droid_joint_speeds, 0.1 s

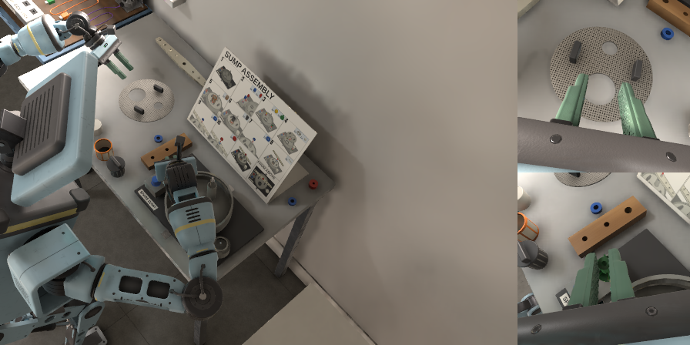R joints 112 56 -72 123 -92 54 4, 495 -108 983, 32 66 -68, 90 -44 0, 13. L joints 90 58 -47 87 -73 69 -46, 606 293 940, 31 -69 -66, -91 -41 0, 35. Torso joints 356. Base. Camera 19 -796 2271, 43 32 -84, 74 -67 12

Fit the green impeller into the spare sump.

[-0.21, 0.67, 0.17, 0.29, -0.15, 0.04, 0.30, 1.00, -0.08, -0.01, -0.02, -0.03, -0.01, -0.05, -0.06, 0.68, 0.033, 0.000, 0.000, 0.00]
